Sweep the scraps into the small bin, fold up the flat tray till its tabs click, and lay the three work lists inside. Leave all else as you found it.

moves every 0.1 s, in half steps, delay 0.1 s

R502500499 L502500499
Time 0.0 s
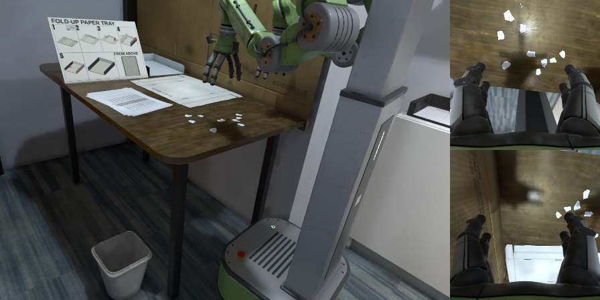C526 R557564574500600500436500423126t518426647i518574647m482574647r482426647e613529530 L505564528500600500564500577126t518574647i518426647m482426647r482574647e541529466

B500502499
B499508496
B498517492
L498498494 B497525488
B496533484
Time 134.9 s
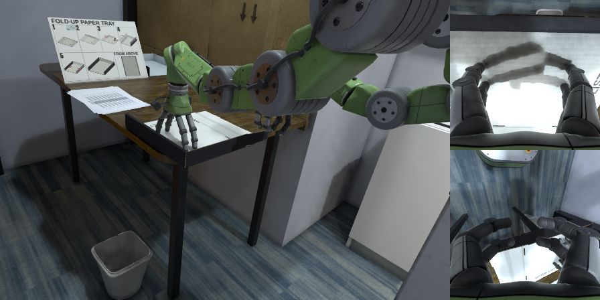C526 R544588470473593475433463436036t519474631i518526630m482526631r482474630e608546426 L473604474500600500430500572126t519575646i518426646m482426646r482576646e510541407

hold
Lr500496502
R499498498 Lt498497501i500502501
R496498498 Lr500495502
Lt499496502m500501501
Li500502502
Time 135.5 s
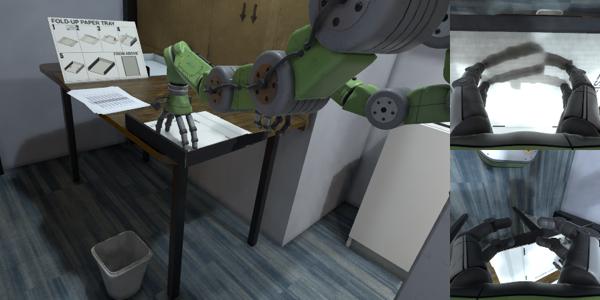C526 R544588470473593475433463436036t519474631i518526630m482526631r482474630e608546426 L473604474500600500430500572126t518576646i518426646m482426646r482576646e510541407

Lr500495502
Lt499496502m500501501r500495502
R497502505 Lr500494502
R489508518500496500500
R486522523 Lt499496502r500494503
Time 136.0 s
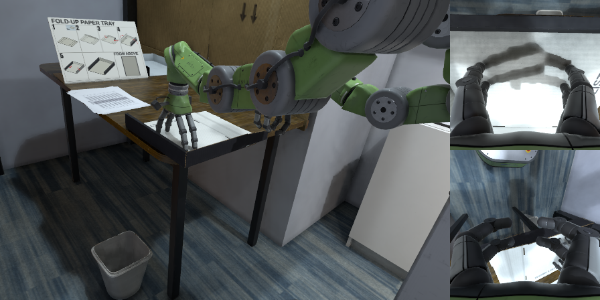C526 R544588470473593474433462436036t519474631i518526630m482526631r482474630e607546427 L473604475500600500430500572126t518575646i518426647m482426647r482575646e510541408

R489544518500498500500 Lt499495502
R491548521497498503500e490532519 Li500503501e508520488
R486532536491500511500e483520536 L507534486
R478512548488500513500e478502548 Li500503500
R471502552491500511500e472496553 Lr500494502e506520489
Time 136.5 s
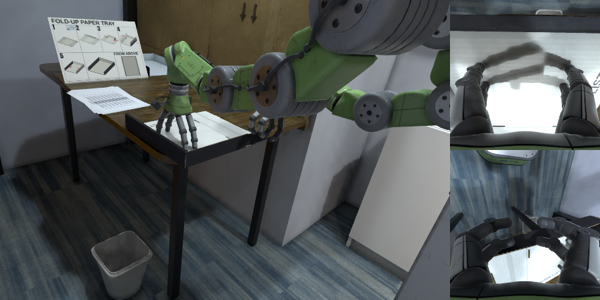C526 R540597477470591470436458436036t519474631i518526630m482526631r482474630e603550434 L473604475500600500431500572126t518574647i518425647m482426647r482574647e510541407

R460498548495502507500
R451498538500502503500
R443498523
R438498511 Lt500496501i500504502
R436498500 Lm500502501
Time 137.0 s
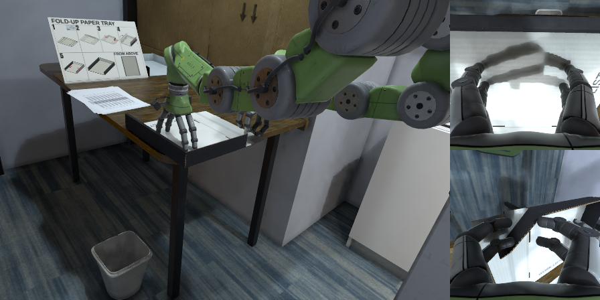C526 R529598488466587465438451439036t519474631i518526630m482526631r482474630e594548447 L472604475500600501431499572126t518574647i518425646m482425646r482574647e510541407

R439500487
R442500476
R447500467 Li500505502
R456498459 Lm500503501
R465498454
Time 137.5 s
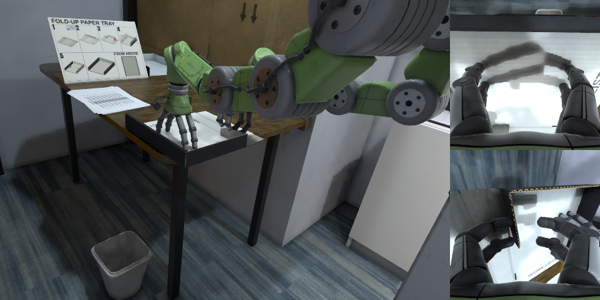C526 R512598483466588466438452439036t519474631i518526630m482526631r482474630e586547448 L472604475500600501431500572126t519574646i518425646m482425646r482574647e510541407

R475500453 Lr500495501
R483500453 Li500505502
R496492474 L507522486i500505503m500503502
R508476509 L507500486t499495501r500495502
R520464538 L506464489
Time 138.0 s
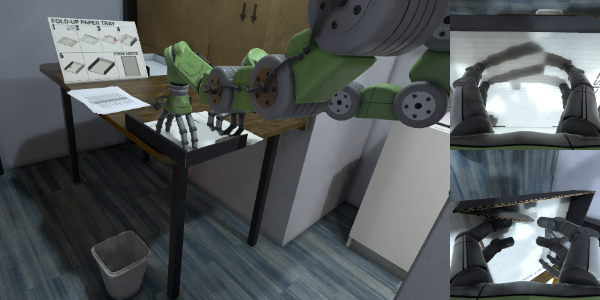C526 R508597474466588466438452438036t519474631i518526630m482526631r482474630e586548443 L473604474500600500431500572126t519575646i518426646m482426647r482574646e510541407

R526458549 L506420498501500502500
R545466551498500501500 L519404513501488502500t500502500i500499499m500499499r500501500
R570486547 L544426536500472500500t501504499i500497498m500498499r500504499
R592506545497500503500 L563460554499460498500i500496498
R601518542 L569484564500454500500
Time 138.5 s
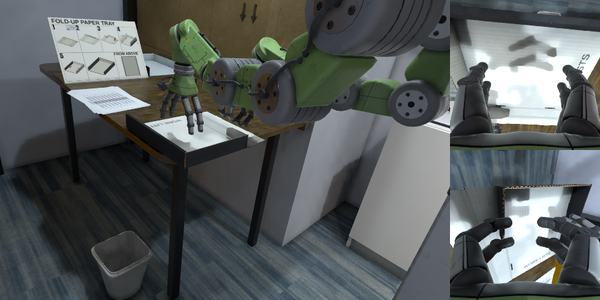C526 R518589486465587466438451439036t519474631i518526630m482526631r482474630e589544448 L477588477500600500425500566126t518572647i518429648m482427647r482571648e513535409

R599522538497500503500 L571498566500452500500t500501500
R590522533497500503500 L569500564500454500500
R575516528 L564504558503458500500
R555512518497498500500 L555514548503464500500
R533506508 L536528529502474499500
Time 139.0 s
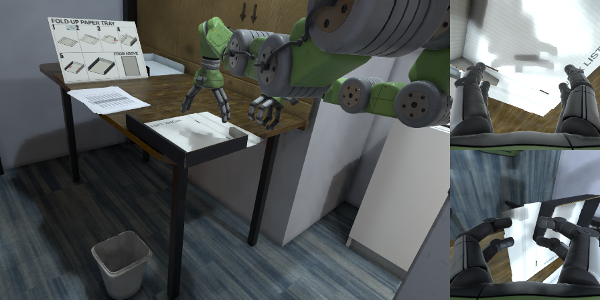C526 R542594496462585463439447440036t519474631i518526630m482526631r482474630e600546449 L496587495500600499404500529126t518574647i518426647m482426647r482573647e520523421

R513502502 L516540512
R502500499502500499500 L499546496
L487542485
L475532474
L462516459501500502500
